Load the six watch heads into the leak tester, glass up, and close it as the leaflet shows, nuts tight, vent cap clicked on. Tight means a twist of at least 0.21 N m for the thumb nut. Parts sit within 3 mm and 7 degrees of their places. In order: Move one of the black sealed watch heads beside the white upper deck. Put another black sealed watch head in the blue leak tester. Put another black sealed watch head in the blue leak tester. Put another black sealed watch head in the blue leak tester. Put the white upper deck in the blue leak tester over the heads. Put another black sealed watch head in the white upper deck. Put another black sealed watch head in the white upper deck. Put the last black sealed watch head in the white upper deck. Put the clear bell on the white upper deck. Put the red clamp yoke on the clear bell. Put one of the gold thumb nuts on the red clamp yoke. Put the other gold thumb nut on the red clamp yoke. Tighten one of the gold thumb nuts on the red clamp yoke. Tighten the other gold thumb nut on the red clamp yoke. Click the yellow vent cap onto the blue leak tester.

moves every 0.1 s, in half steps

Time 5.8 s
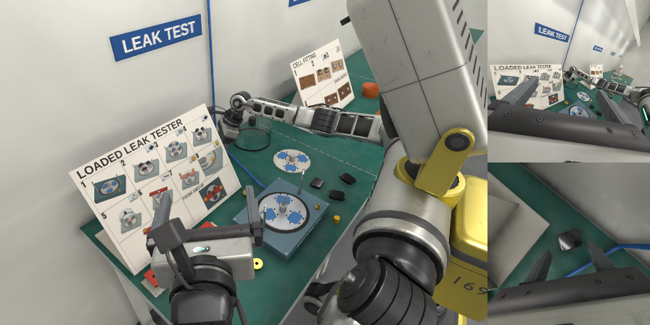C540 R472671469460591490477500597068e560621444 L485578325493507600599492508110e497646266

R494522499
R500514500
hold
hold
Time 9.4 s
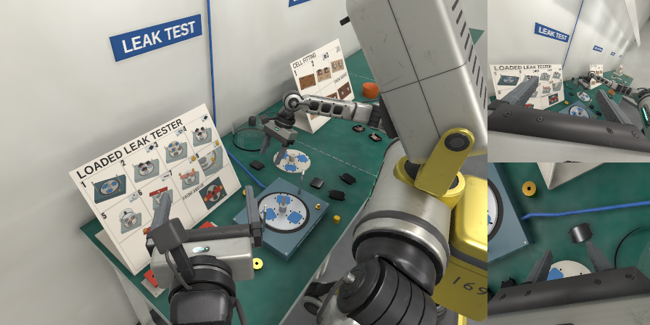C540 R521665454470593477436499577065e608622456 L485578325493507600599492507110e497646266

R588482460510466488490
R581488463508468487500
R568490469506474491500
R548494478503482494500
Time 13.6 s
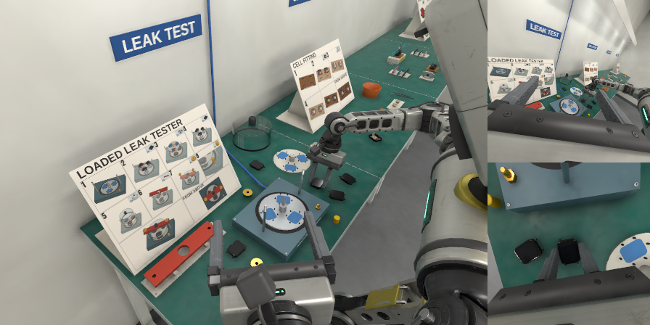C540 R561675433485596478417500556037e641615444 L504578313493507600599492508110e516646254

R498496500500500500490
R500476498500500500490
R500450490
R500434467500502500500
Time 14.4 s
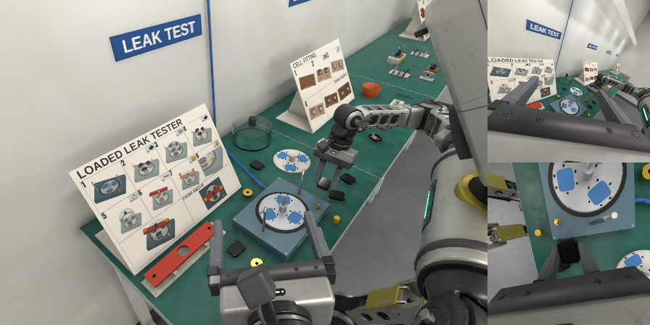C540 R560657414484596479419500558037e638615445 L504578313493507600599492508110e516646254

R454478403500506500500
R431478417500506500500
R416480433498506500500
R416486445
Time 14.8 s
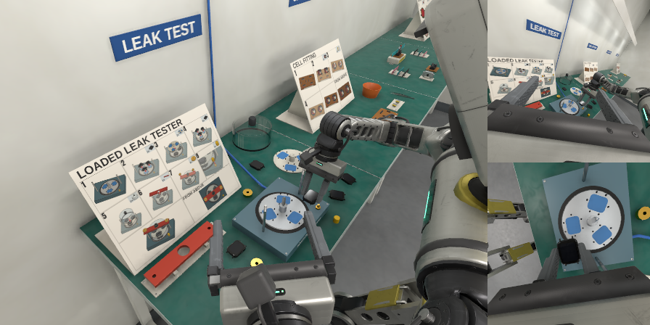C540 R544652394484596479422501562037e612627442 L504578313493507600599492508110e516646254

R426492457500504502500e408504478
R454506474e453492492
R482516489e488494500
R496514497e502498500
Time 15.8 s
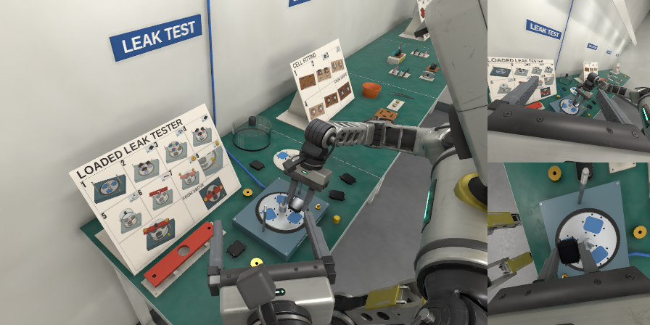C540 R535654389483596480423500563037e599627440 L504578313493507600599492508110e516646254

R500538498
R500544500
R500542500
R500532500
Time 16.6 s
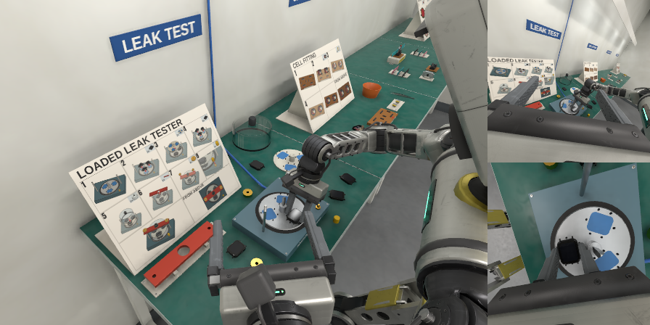C540 R535666389484596479422500563046e603631438 L504578313493507600599492508110e516646254

hold
hold
hold
hold
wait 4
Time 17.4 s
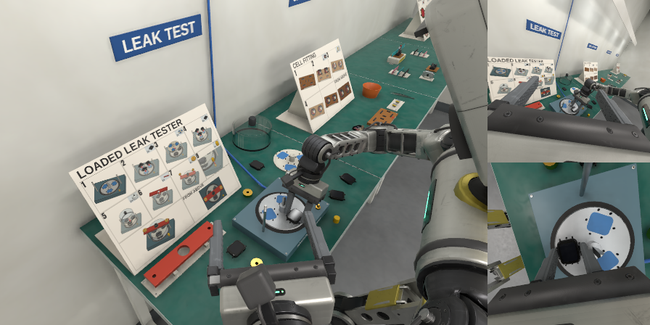C540 R535666389484596479423500563043e603631438 L504578313493507600599492508110e516646254

R500476500
R504450501500502500500
R523442506500512498500
R546450518501528496507
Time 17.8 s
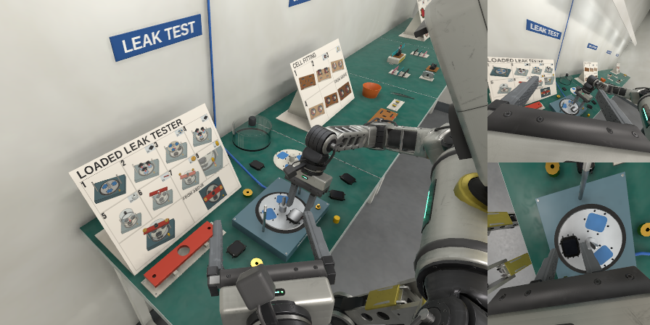C540 R536659389483596480424500565043e602628440 L504578313493507600599492508110e516646254

R564478541501550492500
R578508564504568489505
R585522573504576487500
R587524574504576487500
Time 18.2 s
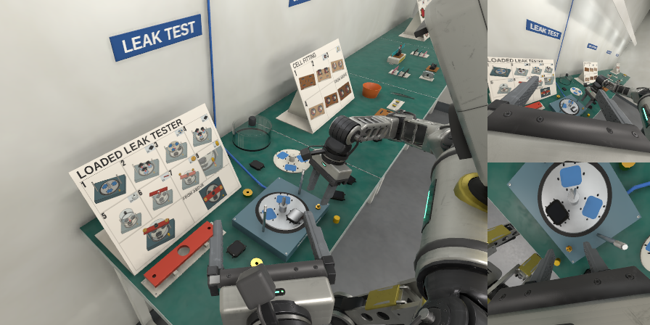C540 R554657402483598491464503593055e621622445 L504578313493507600599492508110e516646254

R587524574504576487500
R583526569504572489500
R567538556504558490500
R548550539501540492500
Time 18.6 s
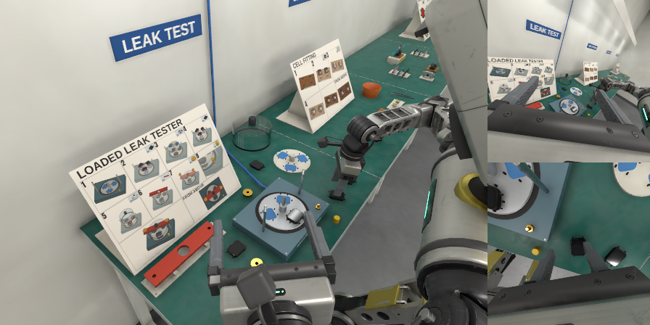C540 R570662415489599500512501599055e643610445 L504578313493507600599492507110e516646254

R525546522501522496500
R509532508
R502516500
R498504500500500500500
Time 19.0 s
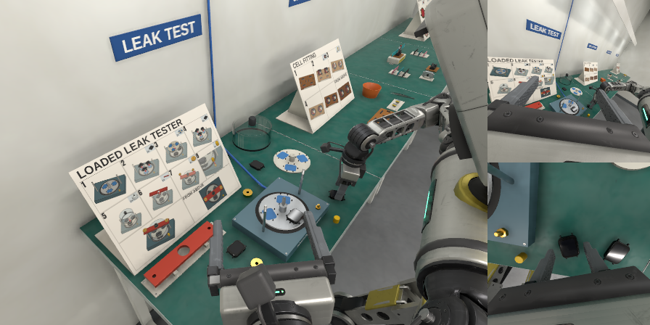C540 R575671419491600502526500597055e647608444 L504578313493507600599492508110e516646254

hold
R500500500
hold
hold
R500516500
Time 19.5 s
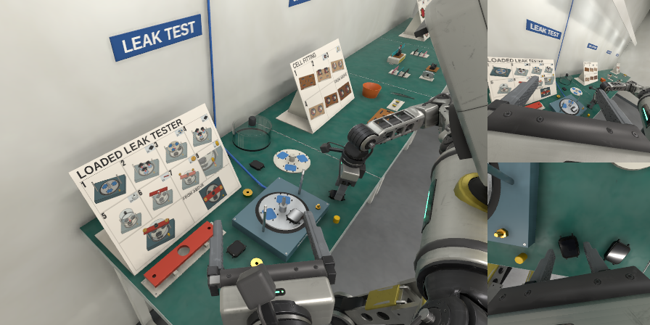C540 R575671419491600502526500596055e646608444 L504578313493507600599492508110e516646254

R500528500
R500520500
hold
hold
R500500500500500500460
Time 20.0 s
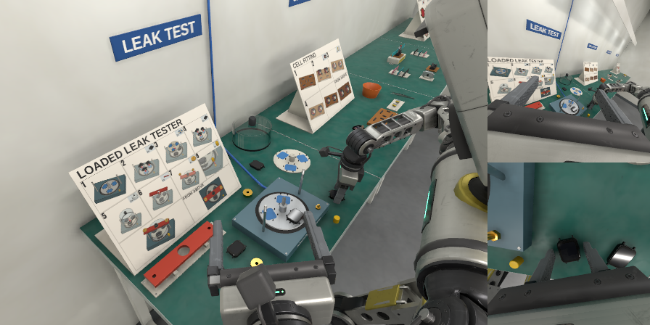C540 R575675419492600502526500597055e646610444 L504578313493507600599492508110e516646254

R500500500500500500460
R500500500500500500460
R500500500500500500490
R500496500500500500490
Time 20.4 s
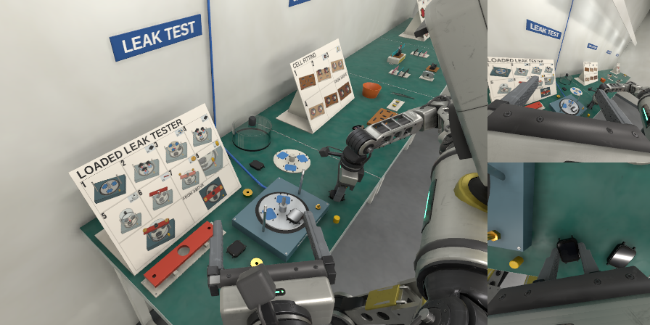C540 R575675419492600502526500597037e646610444 L504578313493507600599492508110e516646254

R498476500500500500490
R496448499
R490422496
R481408495
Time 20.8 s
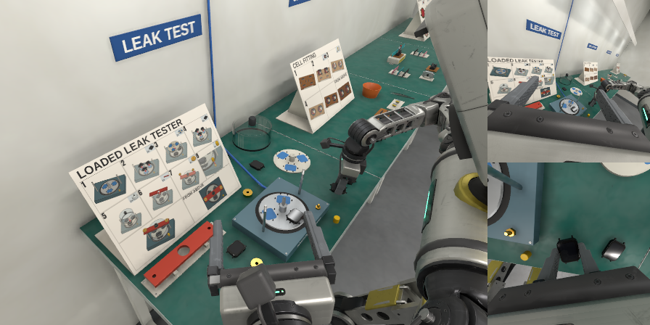C540 R574667419491600502526500596037e645607444 L504578313493507600599492508110e516646254

R465404490500498498500
R449406487500496498500
R434412483500496500500e387518517
R424422479500496500500e380484516
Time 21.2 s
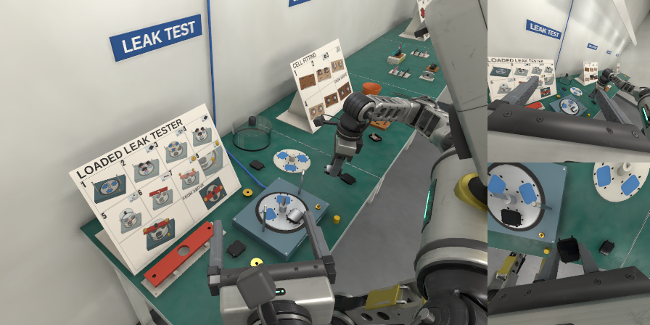C540 R565646417492600502524500597037e627612448 L504578313493507600599492508110e516646254

R413436475500494500500e381466510
R405450474500492500500e386456501
R399472473500494500500e400452493
R400496471500494502500e413456485
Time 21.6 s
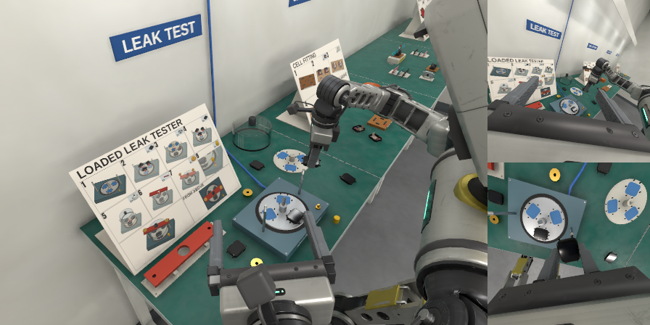C540 R543632410493600502520500598037e602603448 L504578313493507600599492508110e516646254

R417536478500494502500e442474486
R440572486500496502500e466502488
R467588492
R490586496
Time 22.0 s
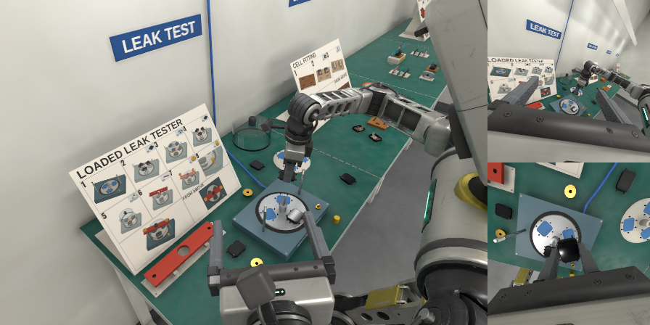C540 R529645407493600502517499599037e592602445 L504578313493507600599492508110e516646254

R500566500
R502540500
R500518500
hold
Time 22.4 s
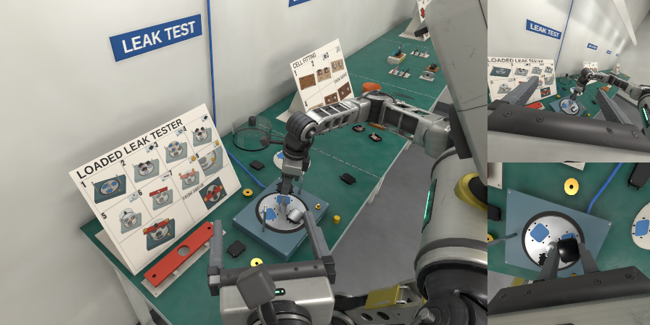C540 R529655407492600502517500599037e594607445 L504578313493507600599492508110e516646254

hold
hold
hold
R502516500500500502500
R502534500502500502500
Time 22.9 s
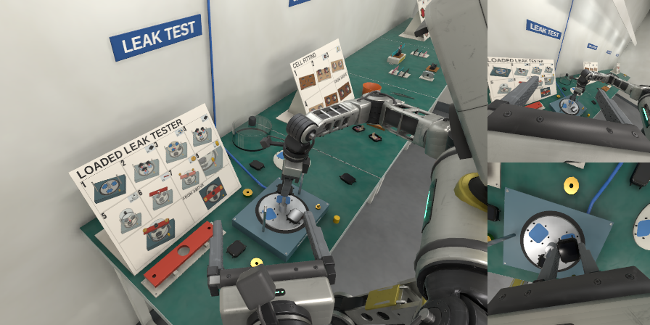C540 R529657407491600502517500599037e594608445 L504578313493507600599492508110e516646254

R500542500
R500540500
R500530500500500502500
R500520500
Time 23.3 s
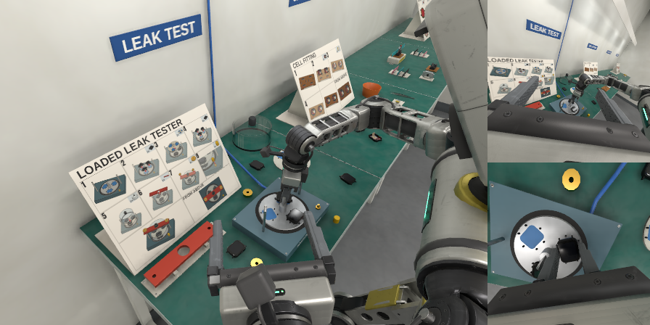C540 R529665407490600502517499599037e595611444 L504578313493507600599492508110e516646254

R500510500
R500504500500500500510
R500500500500500500506
hold
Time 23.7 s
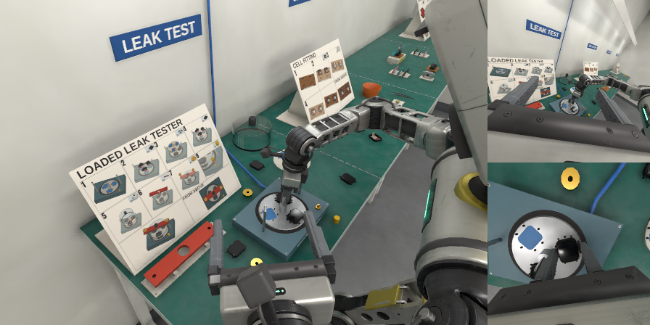C540 R529666407490599502517500599043e596612444 L504578313493507600599492508110e516646254

hold
R500500500
hold
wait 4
R500478500
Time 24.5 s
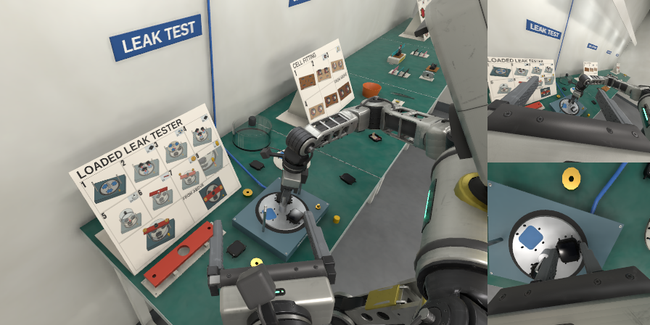C540 R529665407490599502517499599043e596612444 L504578313493507600599492508110e516646254

R501452504
R506440525500504500500
R512444551500508500512
R523468577502516500500
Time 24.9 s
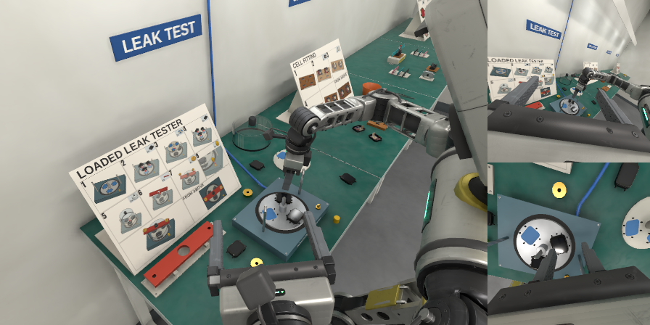C540 R531653415490599503521499598055e599607446 L504578313493507600599492508110e516646254

R534498595502524500500
R542512600502528502500
R544512599502530502500
R556514589502530502500
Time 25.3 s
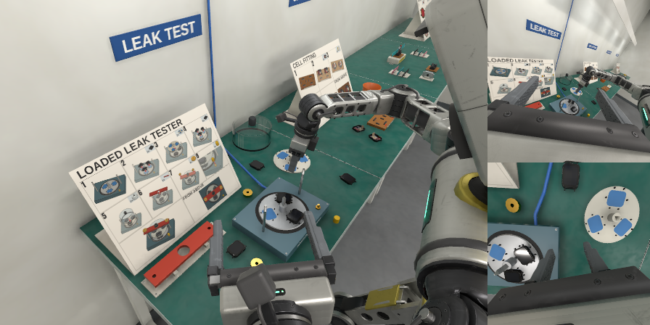C540 R539655434489599506539499592055e614605449 L504578313493507600599492508110e516646254

R572516577502532502500
R589516552502534502500
R599514525502534502500
R603512502502530502500
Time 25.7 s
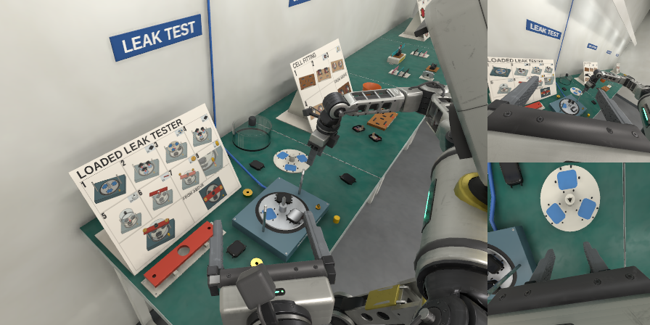C540 R561659446489599510564499577055e635601448 L504578313493507600599492508110e516646254

R604512485502528502500
R605512478502528502500
R602516475502526502500
R581532479500520502500
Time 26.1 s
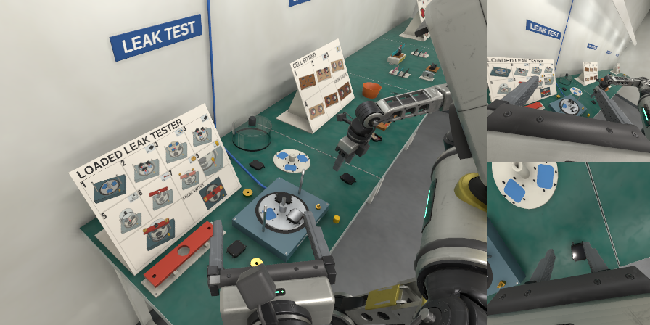C540 R583662441489598514578500563055e657592440 L504578313493507600599492508110e516646254

R555546485500514502500e537482476
R530544493e518498489
R511530498500502500500
R502516498
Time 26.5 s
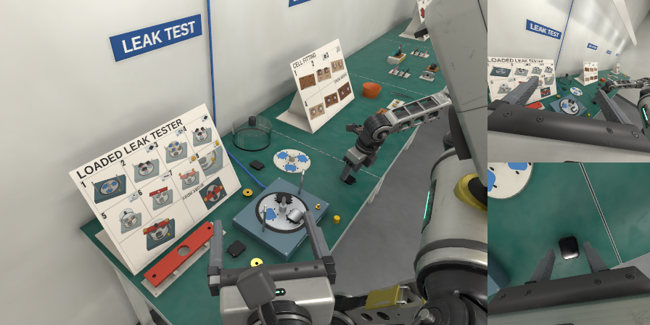C540 R589671440489598514581500559055e662590437 L504578313493507600599492508110e516646254

hold
hold
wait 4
R500500502
R498500502
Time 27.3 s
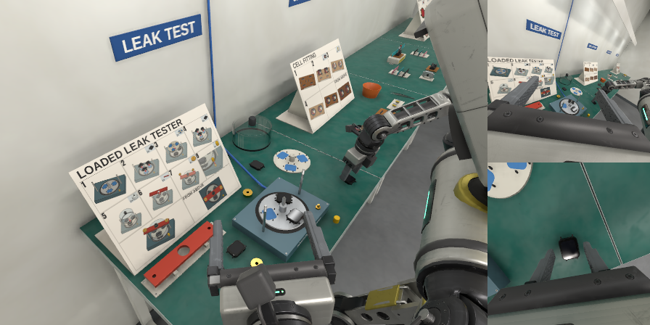C540 R589671440489598514581500559055e662590437 L504578313493507600599492508110e516646254

hold
hold
hold
R500514500
R500526500500502500500
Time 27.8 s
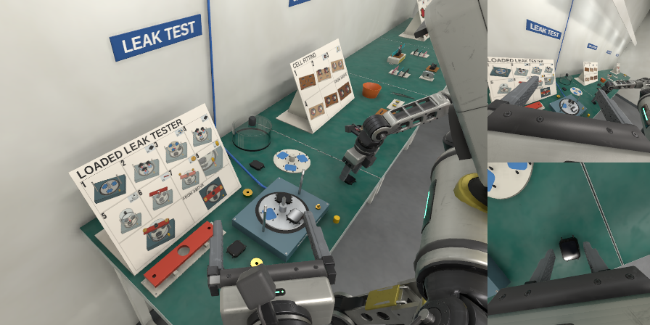C540 R588672440489598514581500559055e661591438 L504578313493507600599492508110e516646254

R502520500
R500506502
hold
hold
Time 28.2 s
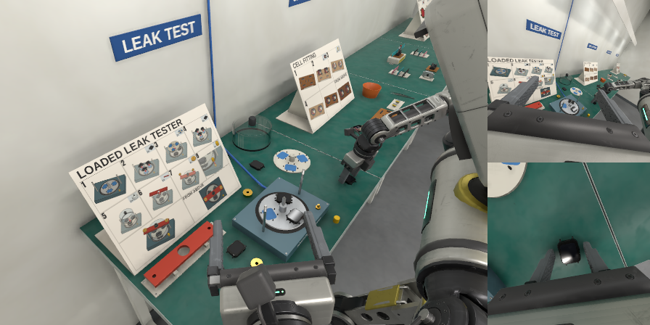C540 R589674440490598514581500558055e660591438 L504578313493507600599492508110e516646254

R500500498500500500460
R500500498500500500460
R500500500500500498460
R500500500500500500490
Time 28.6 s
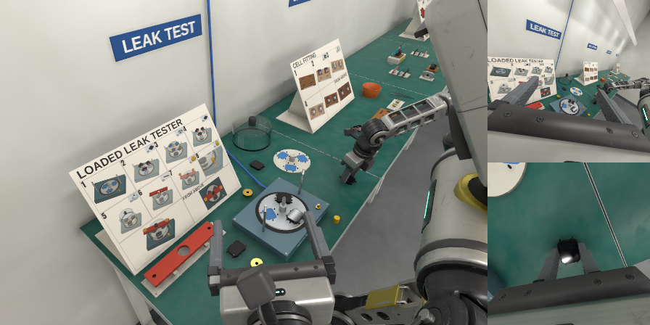C540 R589674440490599514581500558037e660591438 L504578313493507600599492508110e516646254

R500496500500500500490
R500476500500500500490
R494452497
R482430489500502500500
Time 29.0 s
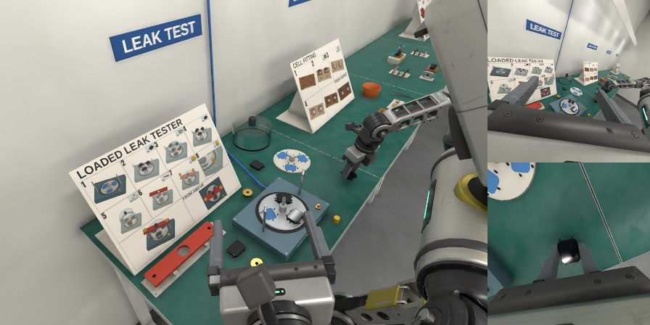C540 R588667439490598514581500558037e661590437 L504578313493507600599492508110e516646254

R467418480
R451420467500504498500
R436428459500508500500
R429434453500508500500
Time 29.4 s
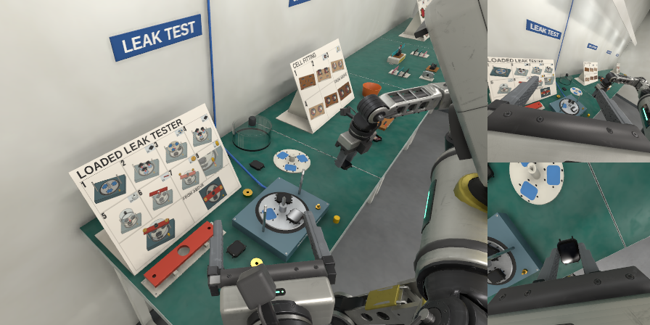C540 R576650432490598515584500555037e653594442 L504578313493507600599492508110e516646254

R425438451498508500500
R421444450498508500500e376518536
R419450450500508500500e368506524
R418460445500510500500e366502511
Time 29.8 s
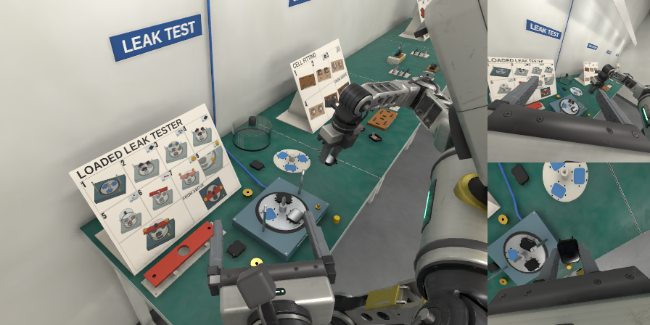C540 R558637420492598515587500549037e626598450 L504578313493507600599492508110e516646254

R414474443500510500500e367486497
R411490442500508500500e378468489
R409504440500508502500e386472476
R411518440500510502500e396480468
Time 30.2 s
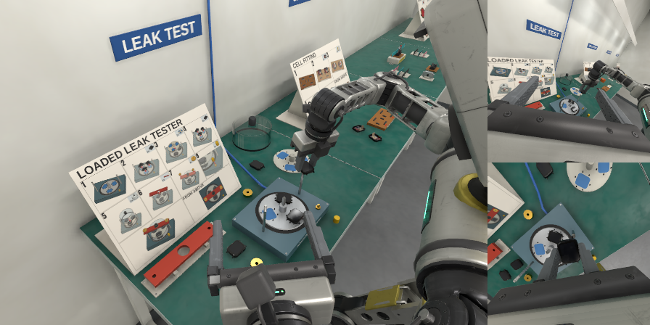C540 R539636407493599516590499543037e598594447 L504578313493507600599492508110e516646254

R413530442500510502500e401488461
R414536445500508502500
R420542448500508502500
R438554461500506502500
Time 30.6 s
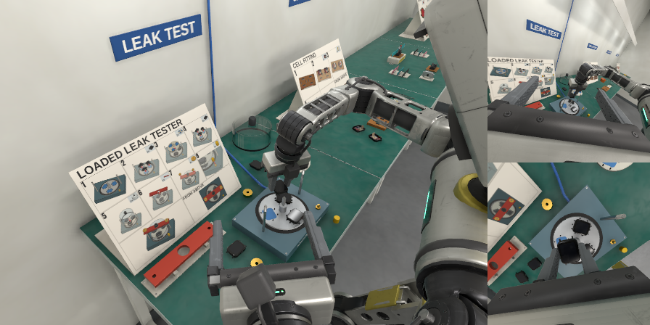C540 R522643396494598517593499537037e577594438 L504578313493507600599492508110e516646254

R460562475
R482554487498502502500
R494536497
R500518500
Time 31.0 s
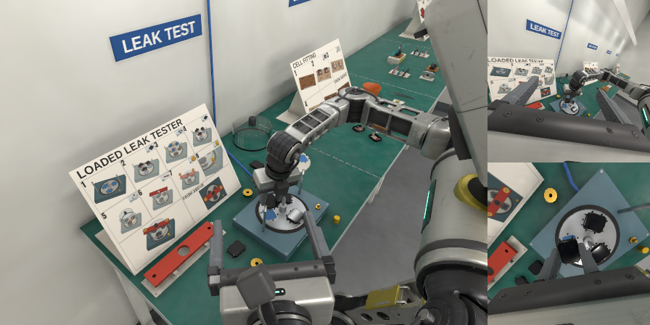C540 R517654393494598516594500535037e572599434 L504578313493507600599492508110e516646254

hold
hold
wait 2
R500518500502498500500
R502536500
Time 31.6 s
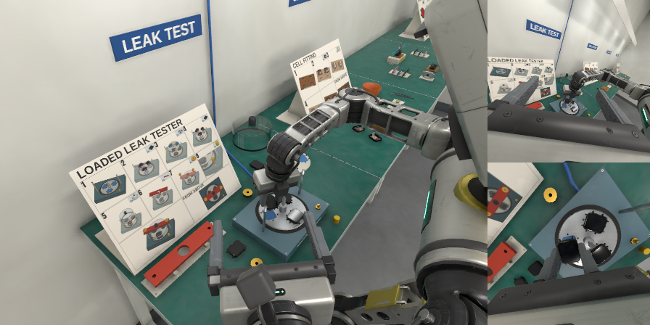C540 R517656393494598517594500535037e573601434 L504578313493507600599492508110e516646254

R502542500
R500540502
R500530500
R500518500
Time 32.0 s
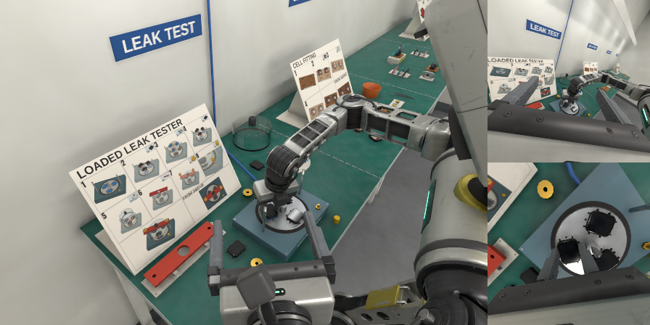C540 R517664393494598517593500536037e573605433 L504578313493507600599492508110e516646254

R500510500500498500500
R500504500500498500510
R500500500500500500506
hold
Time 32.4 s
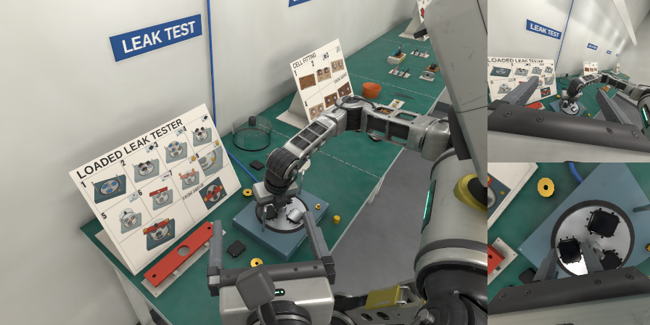C540 R517666393493598517593500536045e573605433 L504578313493507600599492508110e516646254

hold
hold
hold
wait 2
R500476500 L497522516491504505479
